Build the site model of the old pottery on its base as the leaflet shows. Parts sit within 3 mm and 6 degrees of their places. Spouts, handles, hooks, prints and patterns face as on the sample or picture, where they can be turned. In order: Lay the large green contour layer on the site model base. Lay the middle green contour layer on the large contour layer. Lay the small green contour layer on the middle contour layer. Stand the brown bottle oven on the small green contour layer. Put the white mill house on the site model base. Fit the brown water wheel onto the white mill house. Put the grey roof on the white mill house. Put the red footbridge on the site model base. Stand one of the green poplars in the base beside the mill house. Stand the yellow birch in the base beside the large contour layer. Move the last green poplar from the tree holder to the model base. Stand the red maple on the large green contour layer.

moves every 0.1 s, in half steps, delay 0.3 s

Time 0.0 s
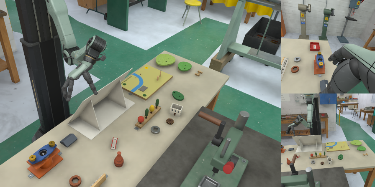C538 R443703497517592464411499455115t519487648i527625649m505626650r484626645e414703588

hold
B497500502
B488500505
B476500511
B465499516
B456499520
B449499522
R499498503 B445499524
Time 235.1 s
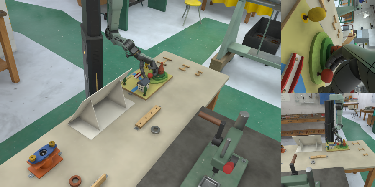C538 R536764642526574438591504542060t519516649i530596650m508595650r486549580e459733738

R501434502i500499500
R503428492i499490500
R504436485i499489500
R506448484i499492500
R506464489
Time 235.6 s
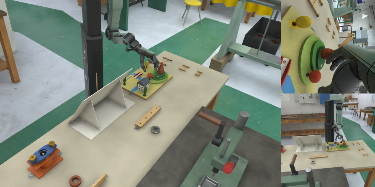C538 R536750644526574438591504542064t519516649i531603650m508595650r486549580e460734735

R504478494
R501490497
hold
hold
hold
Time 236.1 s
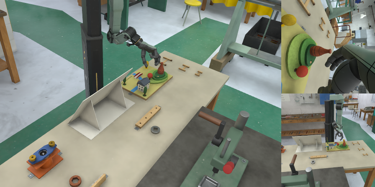C538 R537741641526574438591504542060t519516649i530596650m508595650r486549580e464736728

hold
hold
hold
hold
hold
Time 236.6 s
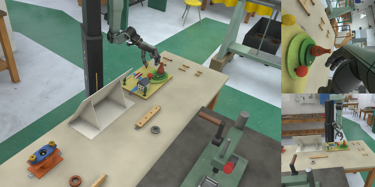C538 R537741641526574438591504542060t519516649i530596650m508595650r486549580e464736728

hold
hold
hold
hold
hold
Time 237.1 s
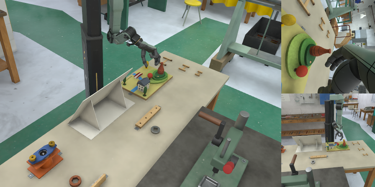C538 R537741641526574438591504542060t519516649i530596650m508595650r486549580e464736728

done
